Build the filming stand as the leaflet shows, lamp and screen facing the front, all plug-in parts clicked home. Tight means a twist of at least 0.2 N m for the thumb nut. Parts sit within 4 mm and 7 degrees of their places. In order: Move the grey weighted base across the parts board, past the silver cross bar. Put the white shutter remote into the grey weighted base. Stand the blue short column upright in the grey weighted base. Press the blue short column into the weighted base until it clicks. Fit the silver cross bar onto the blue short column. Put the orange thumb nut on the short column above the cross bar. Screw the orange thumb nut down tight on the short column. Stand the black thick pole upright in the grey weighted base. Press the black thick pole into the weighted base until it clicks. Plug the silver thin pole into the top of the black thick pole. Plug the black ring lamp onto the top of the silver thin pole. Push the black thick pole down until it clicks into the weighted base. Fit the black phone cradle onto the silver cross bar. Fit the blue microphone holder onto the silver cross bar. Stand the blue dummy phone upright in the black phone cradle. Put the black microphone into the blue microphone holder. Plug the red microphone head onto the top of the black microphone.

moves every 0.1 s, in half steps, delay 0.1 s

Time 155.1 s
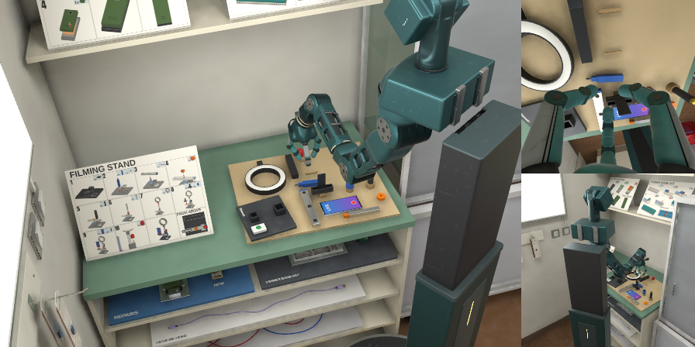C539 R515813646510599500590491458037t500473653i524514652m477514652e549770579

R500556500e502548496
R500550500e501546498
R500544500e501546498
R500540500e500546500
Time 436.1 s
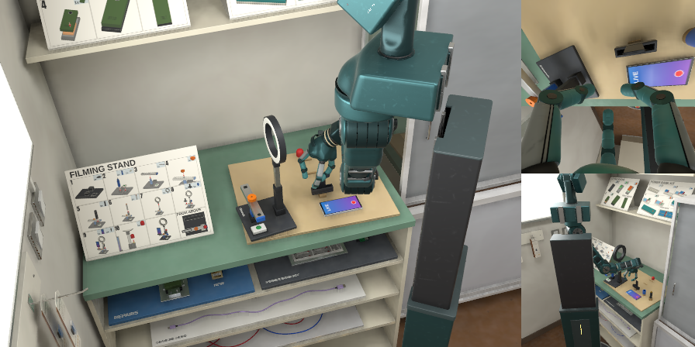C539 R522810616477597490585514449046t500468652i527515652m473516652e544753547

R562486510512486471500
R547490509510490478500
R532492507507492484500
R515496503
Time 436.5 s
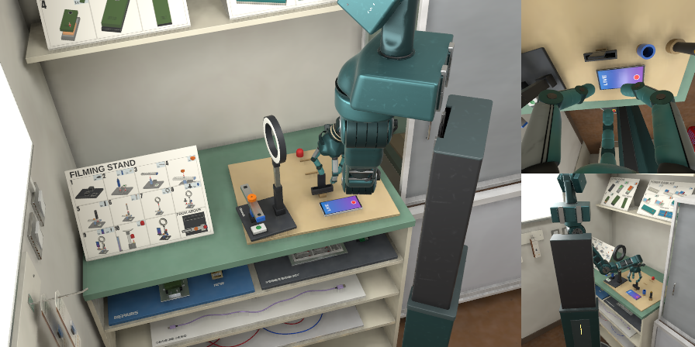C539 R535807619497600497591502458046t500468652i527515652m473516652e545753547

hold
hold
hold
hold
B504500500
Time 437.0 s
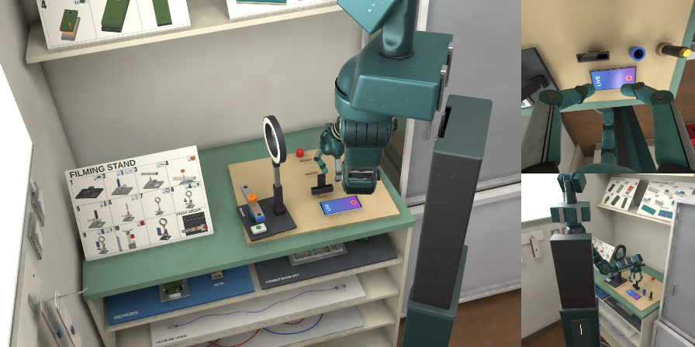C539 R537807619501600499592499460046t500468652i527515652m473516652e545753547

B516500500
B533500500
B547500500
B552500500
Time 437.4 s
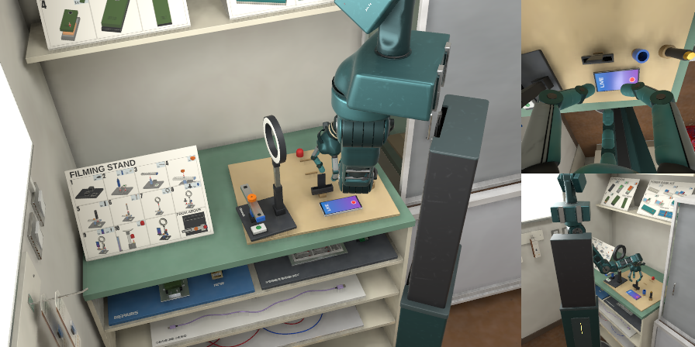C539 R533806621500600499592500460046t500468652i527515652m473516652e539753549

B549500500
B538500500
B520500500
hold
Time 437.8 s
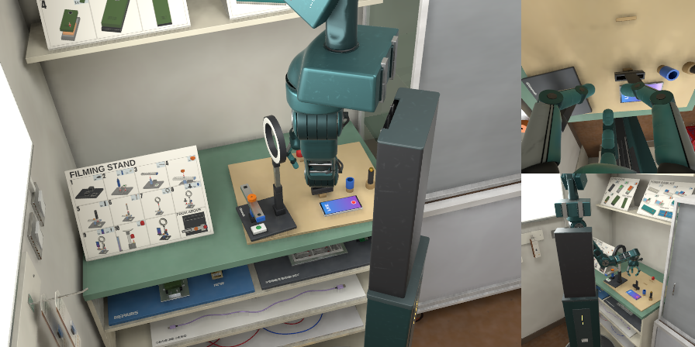C539 R511808629502600498592498460046t500468652i527515652m473516652e521753557

hold
hold
hold
hold
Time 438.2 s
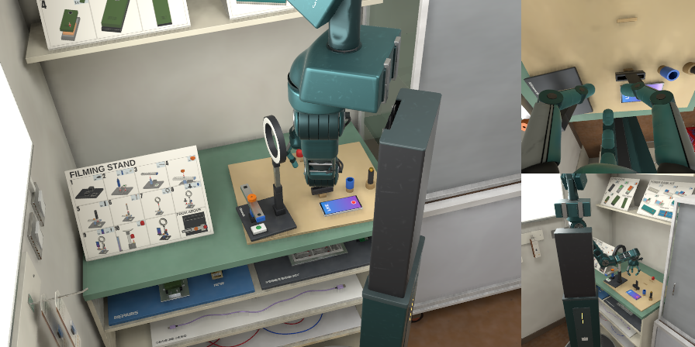C539 R513807629500600499592499460046t500468652i527515652m473516652e520753557

hold
hold
hold
hold
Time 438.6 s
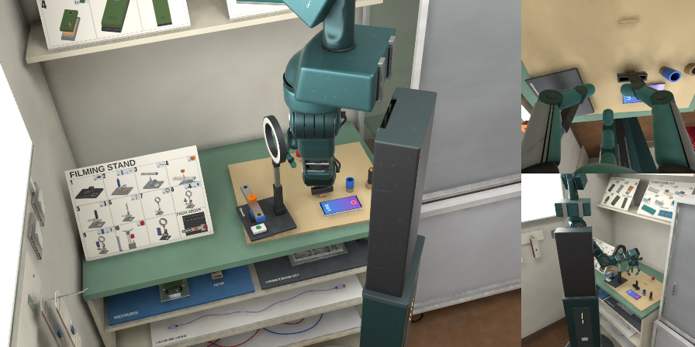C539 R511807629501600499592499460046t500468652i527515652m473516652e520753557

hold
R504504502503498497500
R514510504505498493500
R534516505508496488500
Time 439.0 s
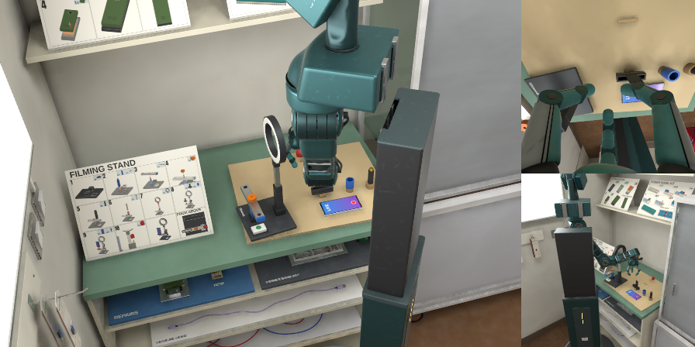C539 R512807629501600499592499460046t500468652i527515652m473516652e520753557

R546520505510494484500
R551522504507492481500
R548522504502492480500
R537518503497494481500
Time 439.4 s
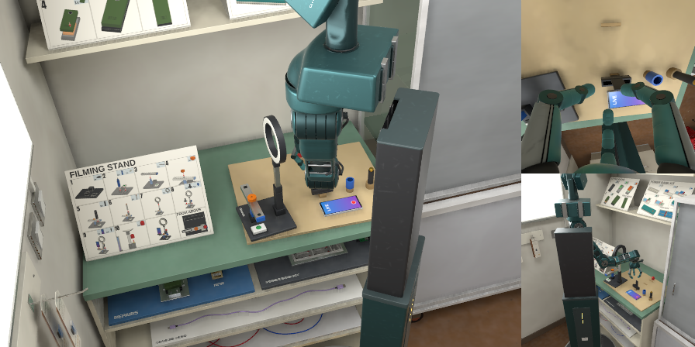C539 R521811630511599505593491464046t500468652i527515652m473516652e521754556

R523512502497496487500
R510506499
hold
hold
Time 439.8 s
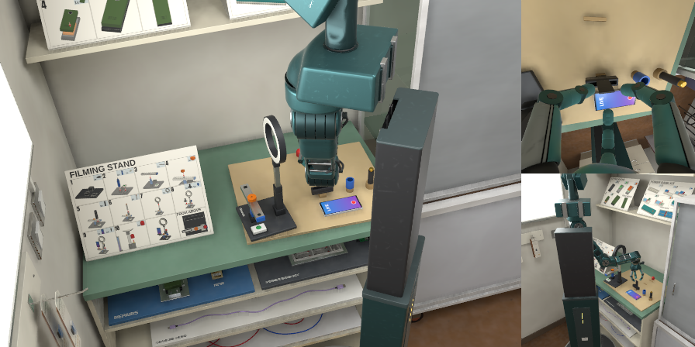C539 R526814631520598504593482467046t500468652i527515652m473516652e522753557

hold
hold
hold
hold
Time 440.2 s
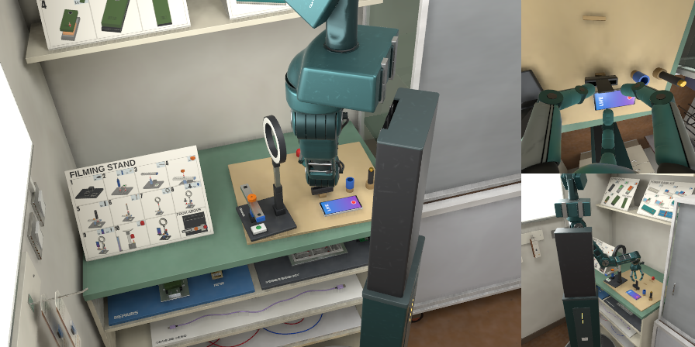C539 R527814631520598504593482467046t500468652i527515652m473516652e522753557

hold
hold
R498500501
R498500501
hold
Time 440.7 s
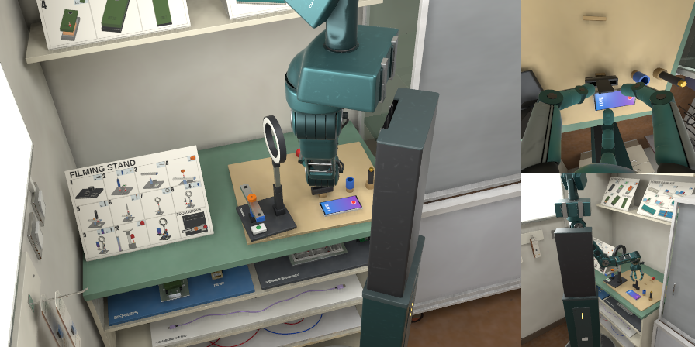C539 R526814631520598504593482467046t500468652i527515652m473516652e522753557

hold
R500506500
R500516500
R500528500
R500538500
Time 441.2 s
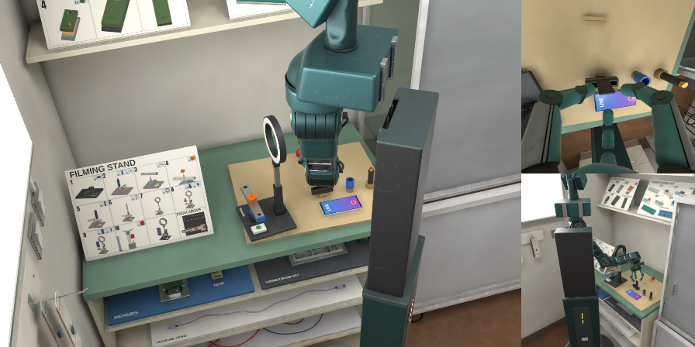C539 R526815631520598504593482467046t500468652i527515652m473516652e522753557

R498544501
R500548503
R500546503500500500500
R500542500
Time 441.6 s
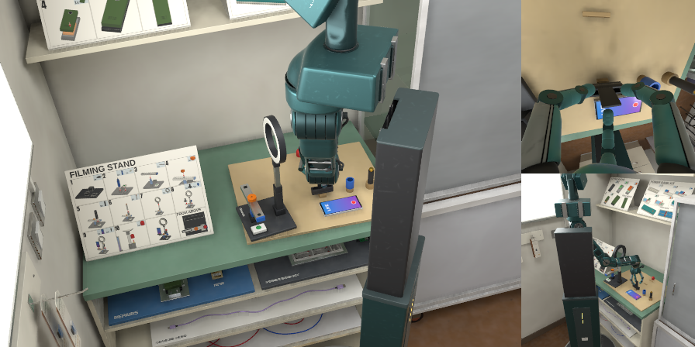C539 R526824631520598504593482467046t500468652i527515652m473516652e522752559

R500536500
R500530500
R500518500
R500510500
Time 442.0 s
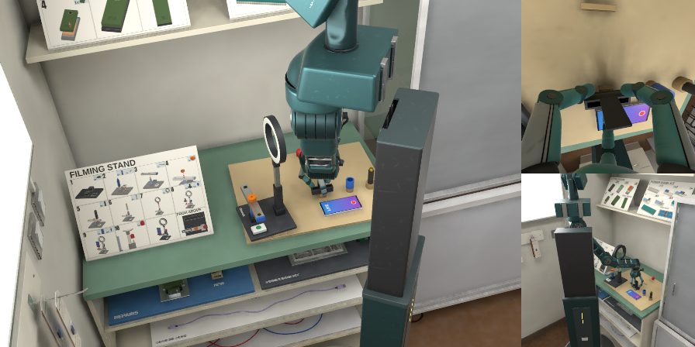C539 R526832631520598504593482467046t500468652i527515652m473516652e522750562

hold
hold
hold
Rt500504500i496498500m504497500
Rt500510500i491495500m509495500
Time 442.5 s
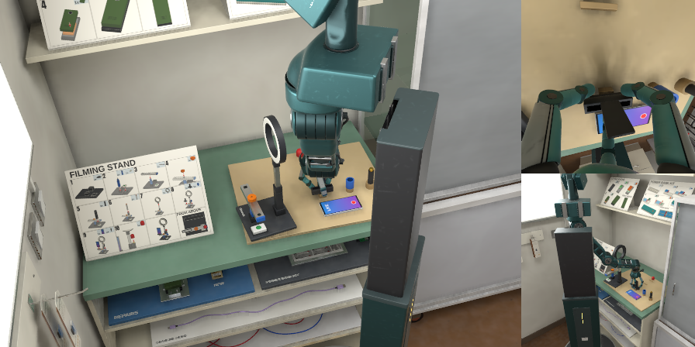C539 R526833631520598504593482467046t500468652i527515652m473516652e522749562

Rt500511500i491495500m510494500
Rt500501500i498499499m502499499
Rt500505498i492495497m508495497
Rt500508497i489493495m512493495
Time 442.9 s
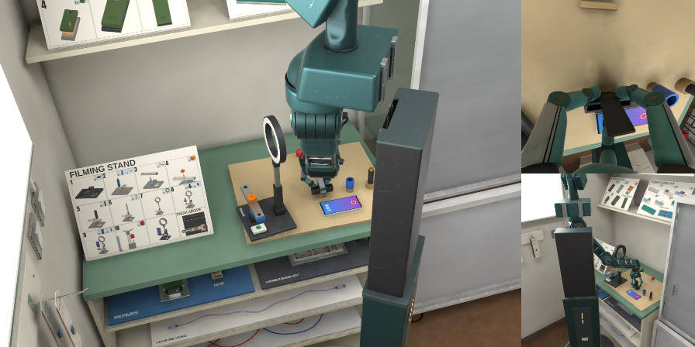C539 R526833631520598504593482467028t500478652i519511652m480511653e522750562

Rt500507498i492495497m509495497
Rt500505498i492496497m510494496
Rt500504498i492496496m511494494
hold
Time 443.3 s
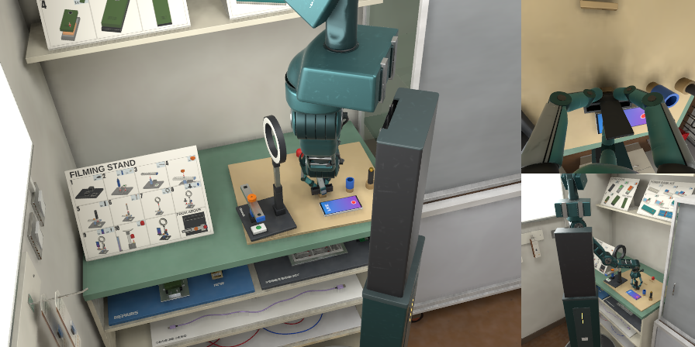C539 R526833631520598504593482467022t500481651i516509651m481511652e522750562

Rt500505498i492495496m512493494
R500496500
R500490500
R498482501t500505498i491495496m513493494
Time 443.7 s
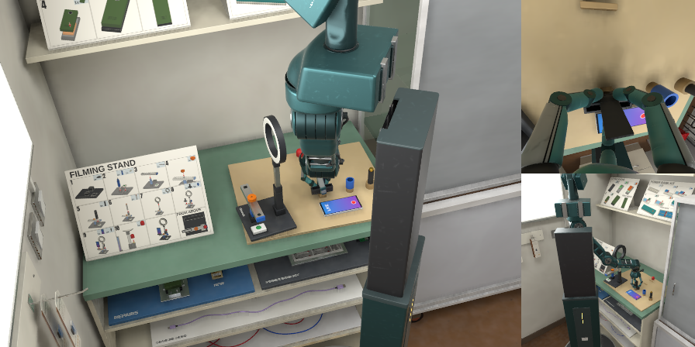C539 R526833631520598504593482467021t500482650i515509650m481511652e522750562

R498474501502496499500
R493470504503490497500i491495495
R487472506505480496500i491495495m514492493
R482480507505472493500t500505498
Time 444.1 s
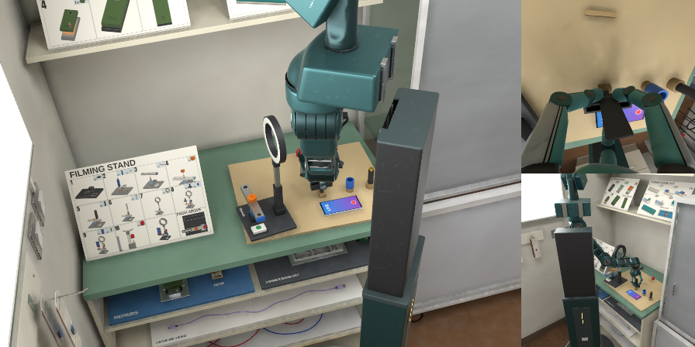C539 R525827632521598506594482471021t500483650i514508650m481511652e522751560

R478484511509466492500t500506497i490495495
R478484514509464492500m515491493
R475484514509462492500
R476482515509462492500i490494494m515491492
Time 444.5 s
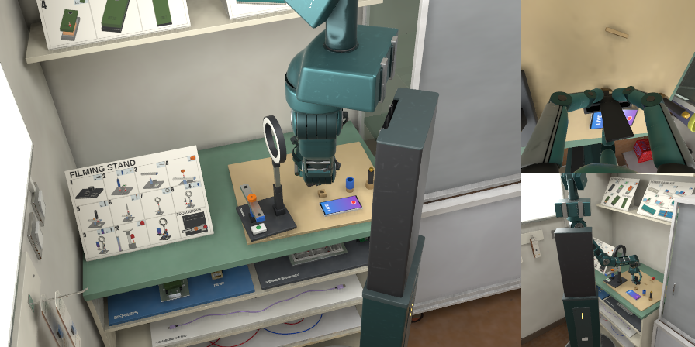C539 R521824635523596517597478493020t500483650i514508650m481511652e520752559

R475482516509462492500
R476482518508462494500m516491492
R476482521509462495500
R477480522509462495500
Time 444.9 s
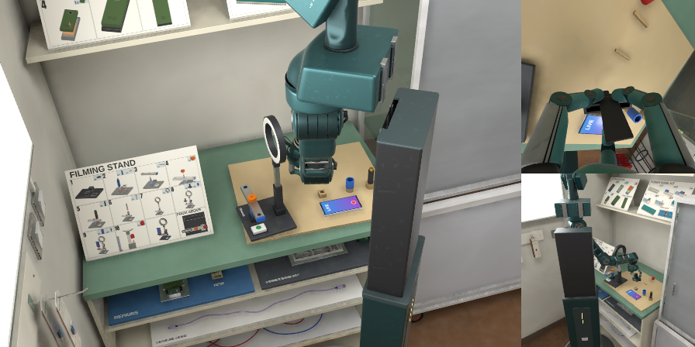C539 R516820638522593530594472518019t500483650i513508650m481511652e517752559

R477478525508462494500
R478476527508462494500
R478476527508462494500
R478476527506462495500
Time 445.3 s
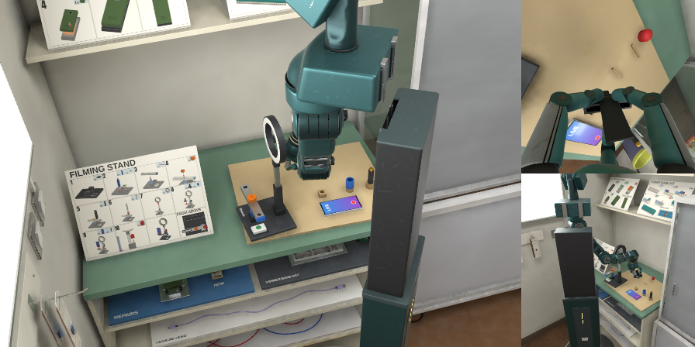C539 R511816644516590540585467541019t500483650i513508650m481511652e516750562

R478476529506460495500
R479474531506460495500
R479472531506460495500
R479472531505462493500
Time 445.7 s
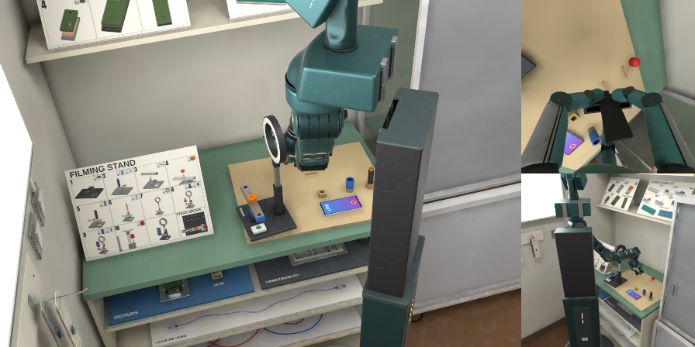C539 R506810650507587548569461561019t500483650i513508650m481511652e515747567

R478472529503462495500
R478470529503462495500
R477470528503460495500
R475470526505460493500
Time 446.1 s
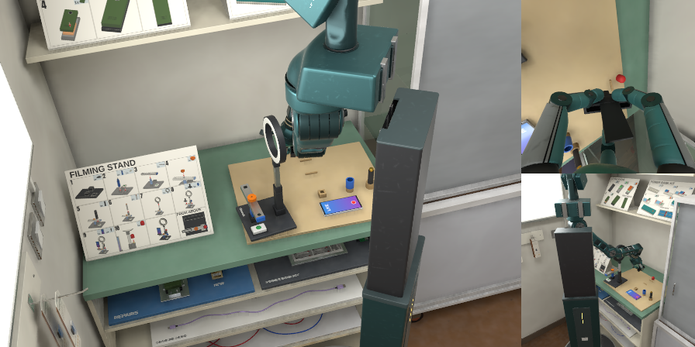C539 R502805656497586551549457576019t500483650i513508649m481511652e514740574

R473468523505462493500
R471470522502462493500
R472472519502462493500
R469472516503462492500
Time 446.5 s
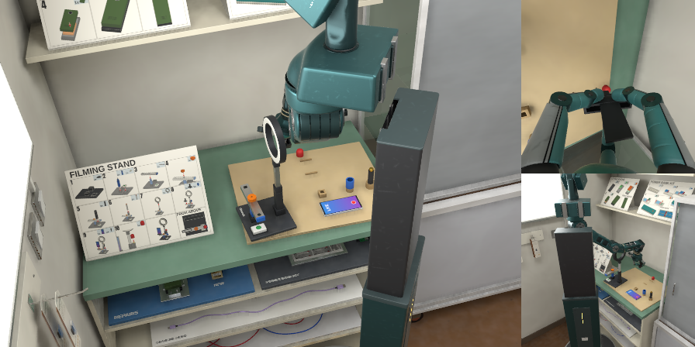C539 R496799661486585551524453585019t500483650i513508649m481511652e512733581

R466474513502462490500
R465476511504462489500
R462478508504462489500
R461482504504462489500
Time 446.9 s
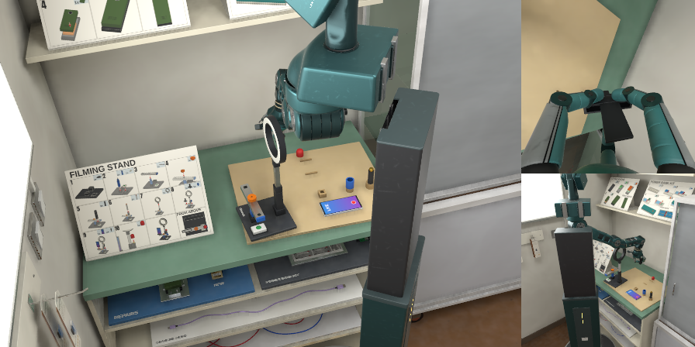C539 R489794664478585548497450587019t500483650i513508649m481511652e508725586

R460482503505462490500
R460488500505462490500
R459490498505462488500
R458492497507462486500
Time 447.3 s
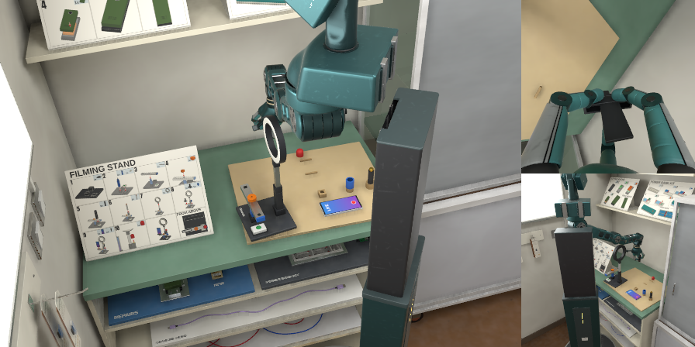C539 R480791664472585544470449580019t500483650i513508649m481511652e503719589

R456494495508464488500
R458496494508464488500
R459498493507464489500
R459500493507462489500
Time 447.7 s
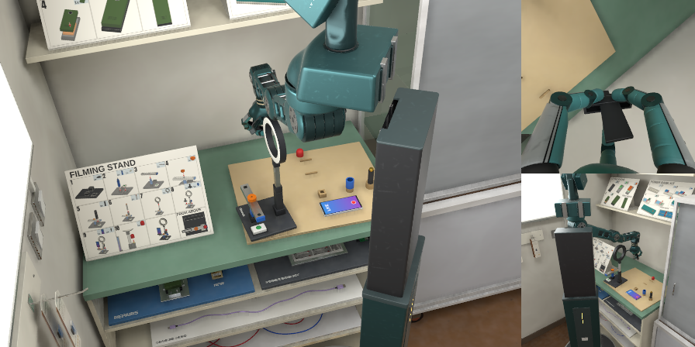C539 R472790663468586541446448566019t500483650i513508649m481511652e497717589

R461502494508462488500
R461502491509462489500
R462504490509462489500
R466506487507462489500
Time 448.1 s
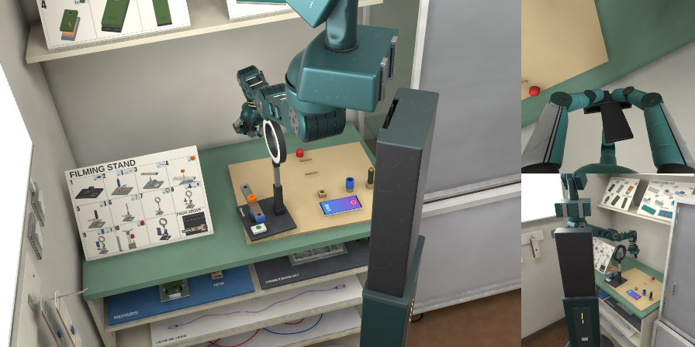C539 R463790661464586536427450546019t500483650i513508649m481511652e492716588

R467504489507464489500
R468504488507464489500
R470506486508462491500
R474508485505462490500
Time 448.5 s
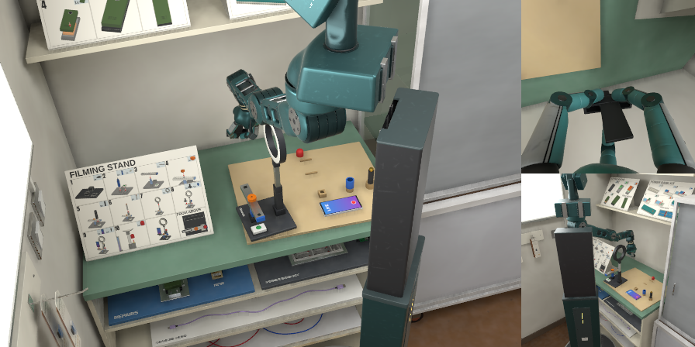C539 R457791659462587530414455522019t500483650i513508649m481511652e487717586

R479508484505462490500
R480506483505462490500
R483510480504462489500
R486508480502462490500
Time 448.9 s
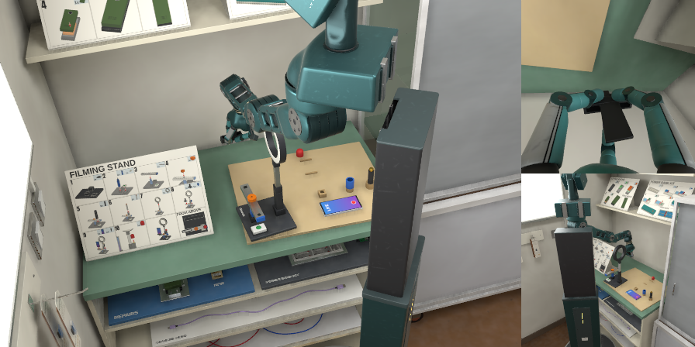C539 R452793655461589523408461496019t500483650i513508649m481511652e485721582

R490508479502462490500
R493510477501462489500
R496510477501462489500
R499510477501462489500
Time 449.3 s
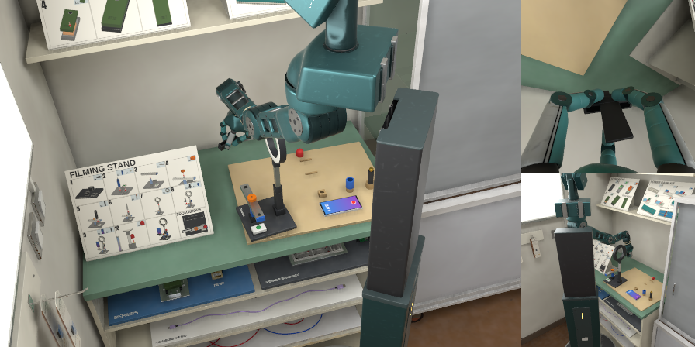C539 R450795650463592513410468471019t500483650i513508649m481511652e484725579

R502510475498462489500
R505510472498462489500
R507512471497462487500
R510514468497464487500
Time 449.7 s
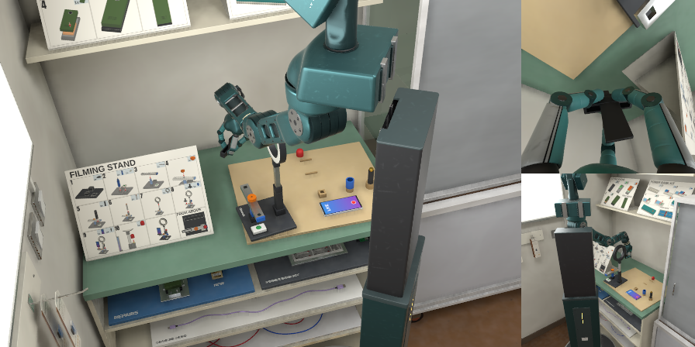C539 R451797645469595503419475447019t500483650i513508649m481511652e484730576

R511512467497464487500
R513512466495462488500
R514512464495462488500
R514512461495462488500
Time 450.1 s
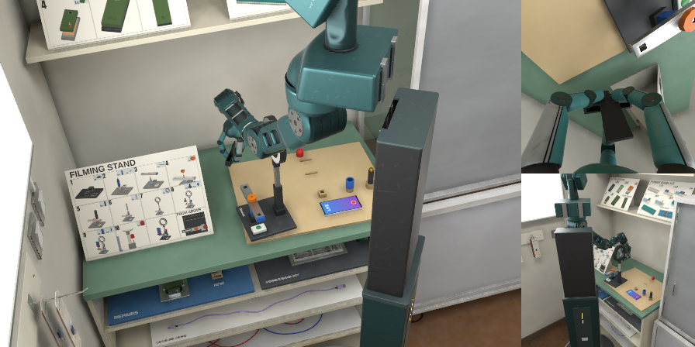C539 R454800638478597493434480428019t500483650i513508649m481511652e485735571

R515512459495464488500
R515512459494464487500
R518512456494462487500
R519512458494462487500
